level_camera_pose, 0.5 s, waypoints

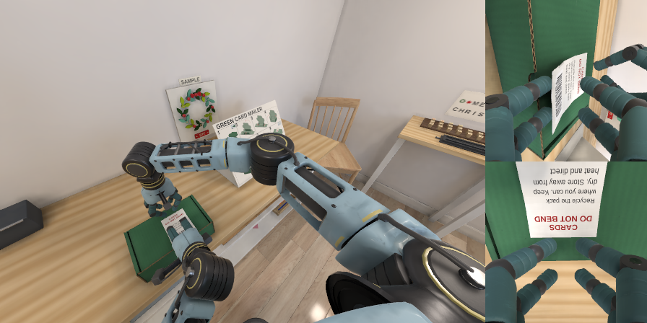R -255 467 320, -7 99 8, -76 0 -65, 18, tips 18 -17 131, 19 17 131, -19 17 131, -19 -17 131. L -179 469 228, -55 56 62, -37 -83 42, 26, tips 19 21 131, 19 -21 131, -19 -22 132, -19 21 131. Base. Camera 1372, 0 64 77, 100 0 0
R436617330493599508424500435018t500500500i500500500m500500500r500500500 L455617307445556562463417542026t500500500i500500500m500500500r500500500 B500500500

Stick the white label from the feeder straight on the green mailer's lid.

R436617330493599508424500435017i500500501 L454617308445556562463417542026t500499500i500500501
